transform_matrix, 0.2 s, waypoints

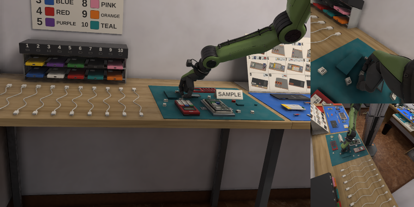R 381 -507 0, 13 6 -99, 36 -93 -2, 7, tips 18 31 106, 18 63 108, 7 43 74, -10 40 66. Base. Camera 480 693 355, 2 -95 -31, -100 -4 7
matrix: 0.924 0.361 0.125 0.381 0.355 -0.933 0.065 -0.507 0.140 -0.015 -0.990 0.000; gripper: 0.007; thumb: 0.018 0.031 0.106; index: 0.018 0.063 0.108; middle: 0.007 0.043 0.074; ring: -0.010 0.040 0.066
base: 0.000 0.000 0.000

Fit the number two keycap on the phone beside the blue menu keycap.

matrix: 0.924 0.360 0.126 0.381 0.355 -0.933 0.061 -0.507 0.139 -0.012 -0.990 0.000; gripper: 0.004; thumb: 0.018 0.032 0.106; index: 0.018 0.058 0.108
